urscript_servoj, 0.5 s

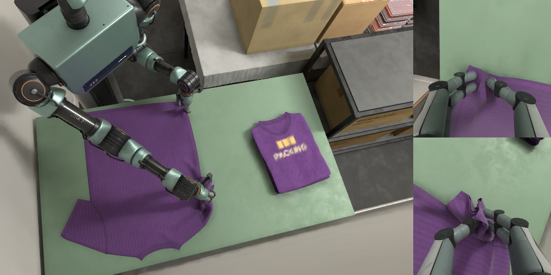R joints 39 -14 59 8 -81 9, 660 -38 77, 25 34 -91, 97 -8 23, 1, tips 0 -9 144, 12 9 145, -12 9 145. L joints -18 -6 125 -1 -110 153, 300 202 17, -6 -8 -100, 91 -42 -2, 17, tips 0 17 144, 12 -18 145, -12 -17 146. Torso joints 751. Base. Camera 719 -263 1364, -16 30 -94, 75 66 8
servoj([0.6735, -0.2358, 1.0227, 0.1358, -1.4088, 0.1553]) # right
rq_move(253) # right
set_thumb([0.000, -0.009, 0.144]) # right
set_index([0.012, 0.009, 0.145]) # right
set_middle([-0.012, 0.009, 0.145]) # right
servoj([-0.3074, -0.1027, 2.1744, -0.0206, -1.9235, 2.6709]) # left
rq_move(220) # left
set_thumb([0.000, 0.017, 0.144]) # left
set_index([0.012, -0.018, 0.145]) # left
set_middle([-0.012, -0.017, 0.146]) # left
set_torso([0.751])
set_base([0.000, 0.000, 0.0000])

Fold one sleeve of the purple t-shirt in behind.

servoj([0.6790, -0.2353, 1.0139, 0.1365, -1.4062, 0.1560]) # right
rq_move(254) # right
set_thumb([0.000, -0.007, 0.143]) # right
set_index([0.012, 0.007, 0.145]) # right
set_middle([-0.012, 0.007, 0.144]) # right
servoj([-0.3051, -0.1006, 2.1557, -0.0151, -1.9099, 2.6732]) # left
rq_move(217) # left
set_thumb([0.000, 0.015, 0.146]) # left
set_index([0.012, -0.014, 0.147]) # left
set_middle([-0.012, -0.013, 0.147]) # left
set_base([0.000, 0.000, -0.0001])
